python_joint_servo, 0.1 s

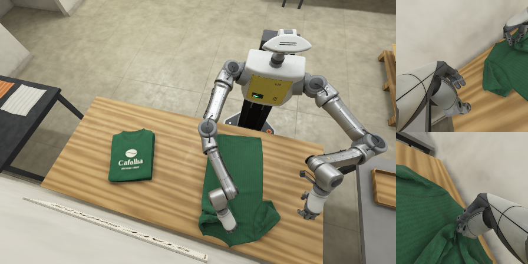R joints 78 24 -71 48 87 -42 -6, 869 -41 47, 6 6 -100, 73 68 9, 0, tips 17 43 134, 26 55 136, 3 51 134, -11 50 131. L joints 66 60 -49 107 61 -86 58, 702 257 202, -9 0 -100, -100 -2 9, 45, tips 14 -20 134, 25 -81 135, 6 -82 135, -12 -82 131. Torso joints 640. Base. Camera 939 -128 1220, -42 -18 -89, -28 96 -6
right.servo_j([1.368, 0.416, -1.247, 0.842, 1.523, -0.733, -0.106])
right.gripper.move(0.000)
right.move_thumb(0.017, 0.043, 0.134)
right.move_index(0.026, 0.055, 0.136)
right.move_middle(0.003, 0.051, 0.134)
right.move_ring(-0.011, 0.050, 0.131)
left.servo_j([1.149, 1.039, -0.855, 1.873, 1.068, -1.505, 1.008])
left.gripper.move(0.045)
left.move_thumb(0.014, -0.020, 0.134)
left.move_index(0.025, -0.081, 0.135)
left.move_middle(0.006, -0.082, 0.135)
left.move_ring(-0.012, -0.082, 0.131)
torso.move(0.640)
base.move(0.000, 0.000, 0.000)

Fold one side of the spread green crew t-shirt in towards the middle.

right.servo_j([1.370, 0.431, -1.244, 0.858, 1.523, -0.739, -0.103])
right.move_thumb(0.023, 0.085, 0.111)
right.move_index(0.018, 0.029, 0.123)
right.move_middle(0.006, 0.042, 0.128)
right.move_ring(-0.011, 0.051, 0.131)
left.move_thumb(0.013, -0.020, 0.134)
left.move_middle(0.007, -0.082, 0.135)
